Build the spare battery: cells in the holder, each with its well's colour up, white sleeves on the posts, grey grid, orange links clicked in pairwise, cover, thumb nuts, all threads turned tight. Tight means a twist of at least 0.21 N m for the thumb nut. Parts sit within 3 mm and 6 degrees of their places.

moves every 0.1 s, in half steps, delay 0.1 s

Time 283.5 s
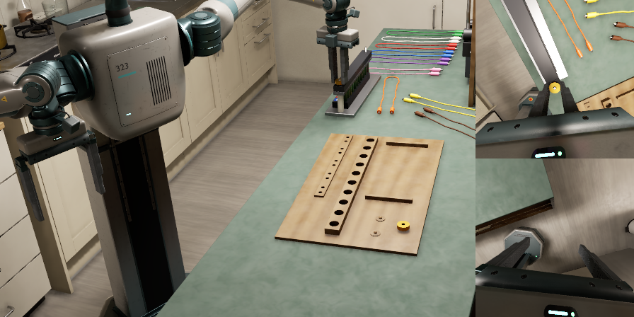C528 R393677550500600500421500438128e310623559 L560712763500600500568499427027e498639822

L496498502500654500500
L496498502500654500500e504510498
L496498502500652500500
L496498502500646500500e503506500
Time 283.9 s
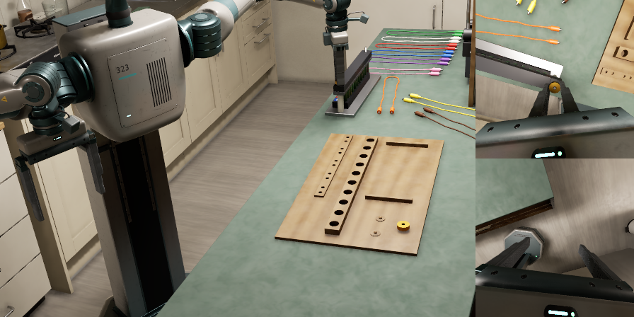C528 R393677550500600500421500438128e310624559 L560712763500600500502500400027e498640822

L494498503500606500500
L494498503500562500500
hold
hold
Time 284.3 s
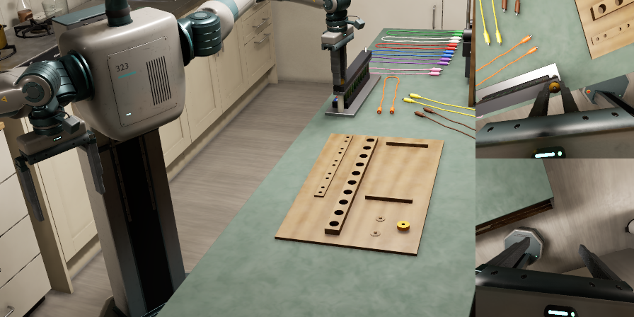C528 R393677550500600500421500438128e310623559 L560712763500600500440500420027e499641822

hold
hold
L494498503500454500512
L494498503500406500500e501500499
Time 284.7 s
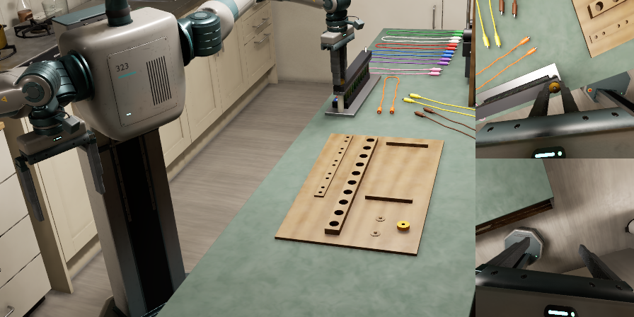C528 R393677550500600500421500438128e310623559 L560712763500600500439500421029e499641822

L499498501500368500500
L500498500500354500500e504502498
L500500500500350500500
L500500500500348500500
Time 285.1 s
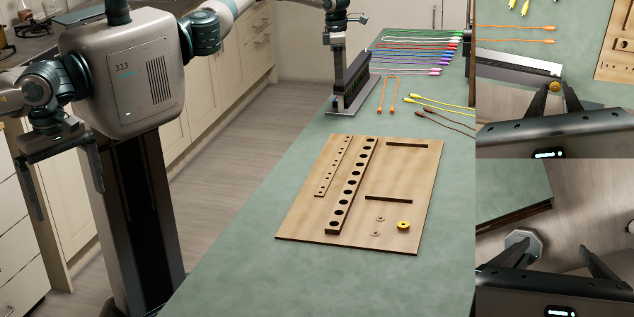C528 R393677550500600500421500438128e310623559 L559712763500600500501500400039e498640822

L499500501500346500500e501496499
L497498500500346500500
L497498500500346500500e501500499
L499496501500346500500
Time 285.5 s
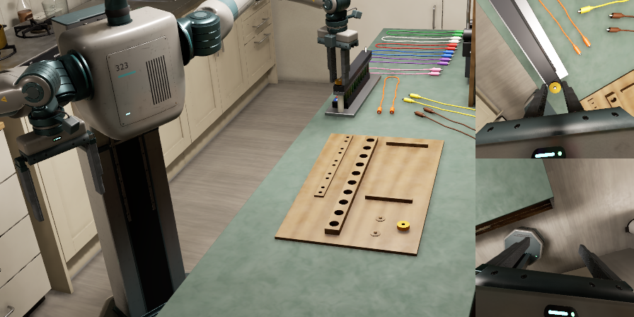C528 R393677550500600500421500438128e310623559 L559712763500600500575500434039e499640822

L499498501500346500500e501496499
L499498501500346500500
L499498501500346500500e500496500
L499498501501346499500
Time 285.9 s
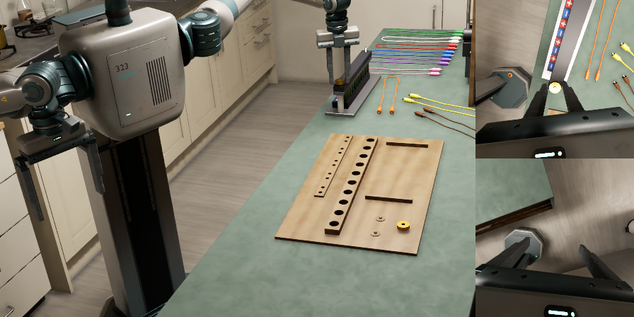C528 R393677550500600500421500438128e310623559 L559712763500600500599500511039e499639822

L499498501501346499500e499498501
L499498501501346499500
L497498500500348500500e500498500
L497498500500348500500
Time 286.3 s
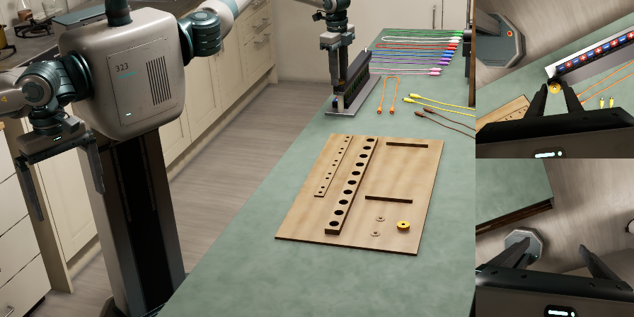C528 R393677550500600500421500438128e310623559 L559712763500600500558500581039e499638822

L499500501500346500500e500496500
L499498501500346500500
L499498501500346500500e500496500
L497498500501346499500
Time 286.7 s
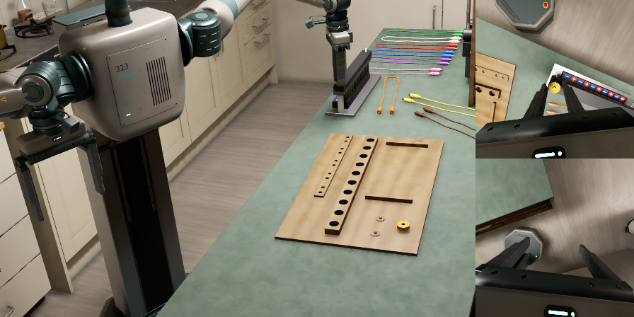C528 R393677550500600500421500438128e310623559 L559712763499600500479500598039e499637822

L497498500501346499500e500496500
L497500500501346499500
L499498501500346500500e500496500
L499498501500348500500
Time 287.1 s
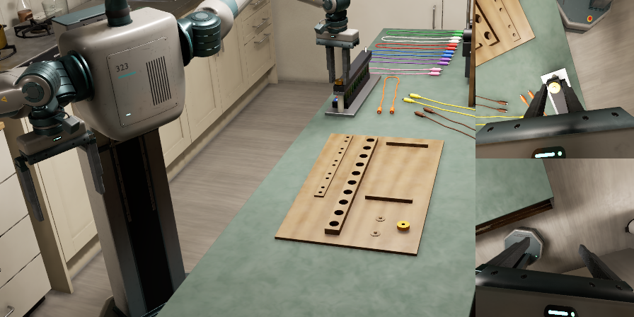C528 R393677550500600500421500438128e310623559 L559712763500600500413500550039e499635822

L499498501500346500500e500494500
L499498501500354500500
L499498501500392500500
hold
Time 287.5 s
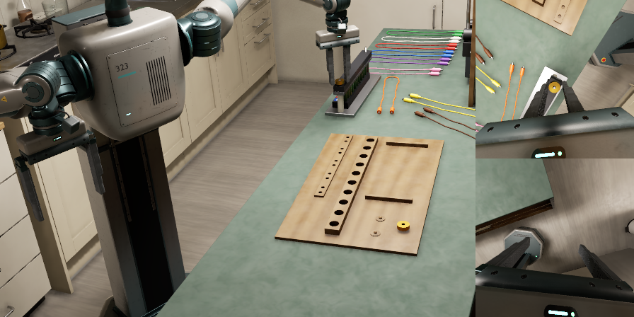C528 R393677550500600500421500438128e310623559 L559712763500600500404500471039e499634821

L497498500500474500500
L497500500500492500461
hold
hold
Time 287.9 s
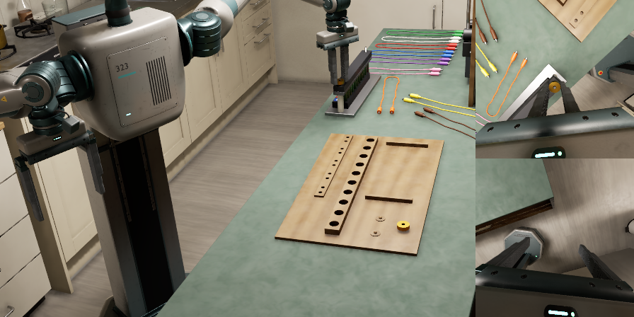C528 R393677550500600500421500438128e310623559 L559712763500600500411500455029e499633821

hold
L497500500500508500500
L497500500500546500500e497506503
L497500500500592500500
L497500500500628500500e501514501
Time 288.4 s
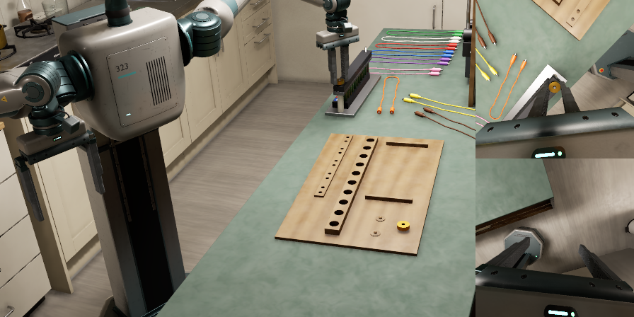C528 R393677550500600500421500438128e310623559 L559712763500600500406500465029e499633821

L497500500500646500500
L497500500500652500500e500514503
L497500500500654500500
L496500502500654500500e497510503
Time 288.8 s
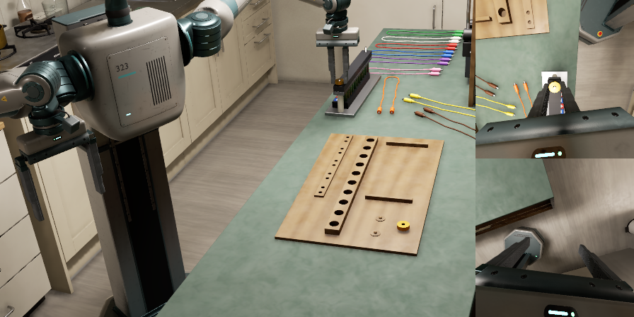C528 R393677550500600500421500438128e310623559 L560712763500600500408500539029e499635821

L496500502500654500500
L496500502500656500500e499510501
L496500502500656500500
L496500502500656500500e499510501
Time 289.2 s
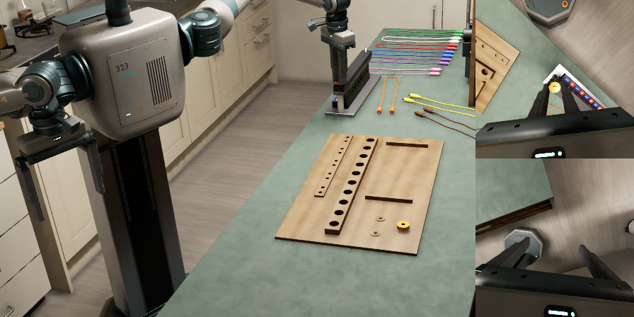C528 R393677550500600500421500438128e310623559 L560712763500600500467500594029e499636822

L496500502500654500500
L496500502500654500500e499512501
L496500502500656500500
L496500502500656500500e499510501
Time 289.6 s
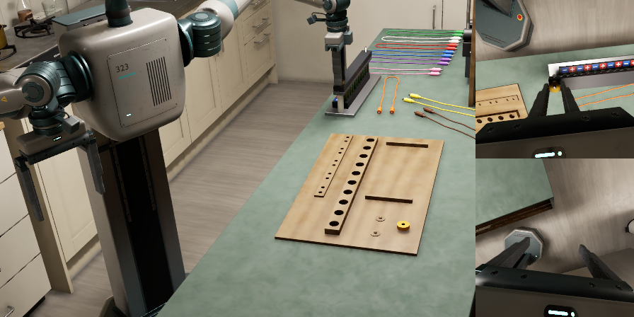C528 R393677550500600500421500438128e310624559 L560712763501600500548500588029e499637822

L494500503501656501500
L496500504501654501500e501510501
L496500504501654501500
L496500504501654501500e501508501
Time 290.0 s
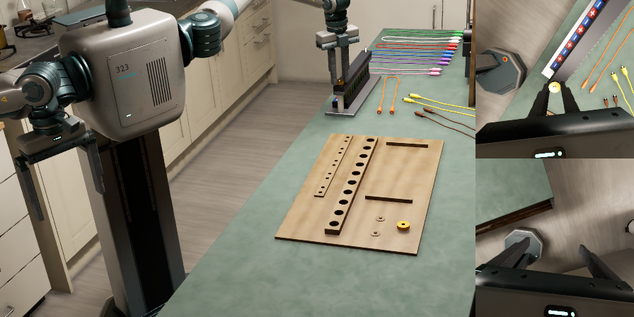C528 R393677549500600500421500438128e310624559 L559712763500600500597500523029e498638822

L497500503500656500500
L497500503500656500500e504510498
L497500503500656500500
L497500503500656500500e504510498
